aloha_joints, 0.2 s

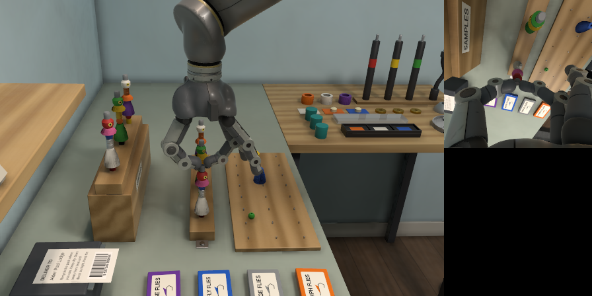R joints -51 44 -50 97 20 67 114, 613 152 132, 1 0 -100, -82 -58 -1, 4, tips 0 -16 158, 30 99 174, 0 12 160, -30 99 174. Torso joints 734. Camera 370 827 538, 26 -85 -45, -95 -30 2
[-0.885, 0.766, -0.866, 1.689, 0.357, 1.177, 1.982, 0.03, 0.000, -0.016, 0.158, 0.030, 0.099, 0.174, 0.000, 0.012, 0.160, -0.030, 0.099, 0.174, 0.734]

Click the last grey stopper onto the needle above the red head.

[-0.874, 0.791, -0.849, 1.693, 0.382, 1.152, 1.978, 0.00, 0.000, 0.001, 0.148, 0.030, 0.097, 0.175, 0.000, -0.014, 0.142, -0.030, 0.096, 0.175, 0.733]
